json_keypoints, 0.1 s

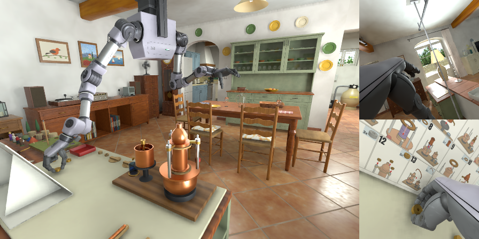R 84 -675 34, 0 -1 -100, -2 -100 1, 20, tips 15 28 124, 22 63 125, 5 63 125, -11 41 59, -27 38 53. L 457 249 426, 66 -26 -71, -75 -13 -65, 96, tips 15 12 123, 26 -105 124, 5 -106 125, -16 -106 122, -40 -102 103. Base. Camera 1056 -781 467, -69 68 -25, 70 71 -1
{"right": {"points": [84.5, -673.8, 154.4, 84.8, -654.7, 34.2, 83.9, -695.0, 34.5], "thumb": [14.7, 27.8, 124.1], "index": [21.9, 63.3, 124.9], "middle": [5.0, 63.0, 125.3], "ring": [-11.5, 40.5, 58.8], "little": [-27.3, 38.5, 53.4]}, "left": {"points": [378.0, 280.4, 511.1, 413.5, 241.5, 388.7, 500.4, 256.6, 464.1], "thumb": [15.0, 12.0, 123.1], "index": [25.9, -105.4, 124.4], "middle": [5.0, -106.2, 125.3], "ring": [-16.1, -106.3, 121.7], "little": [-39.7, -102.0, 103.2]}, "base": [0.0, 0.0, 0.000]}

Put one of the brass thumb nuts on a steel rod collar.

{"right": {"points": [90.2, -673.6, 191.4, 89.8, -660.6, 71.4, 90.1, -685.8, 71.3], "thumb": [15.8, 36.7, 122.1], "index": [21.9, 59.5, 123.9], "middle": [5.0, 58.5, 123.5], "ring": [-11.4, 41.3, 57.5], "little": [-27.2, 38.9, 52.2]}, "left": {"points": [377.7, 280.0, 510.9, 413.2, 241.0, 388.5, 500.1, 256.1, 463.8]}}
